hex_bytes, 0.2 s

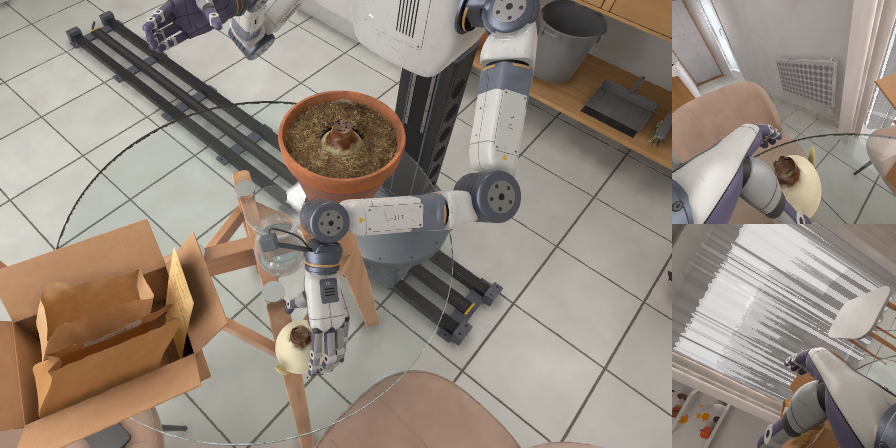R -253 501 748, 8 -17 -98, -99 6 -9, 96, tips 15 -12 123, 21 106 124, 4 106 125, -13 107 122, -28 104 102. L -44 826 315, -35 91 -23, -41 7 91, 96, tips 15 16 120, 21 -111 121, 4 -111 123, -12 -112 118, -28 -109 99. Camera 930, 2 83 56, 100 -2 0

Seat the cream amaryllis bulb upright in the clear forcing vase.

8008008008008008000008008008008008008008008008008008008008008008007B880F9008008008000008017B78157FF823811800821806800800800800800800
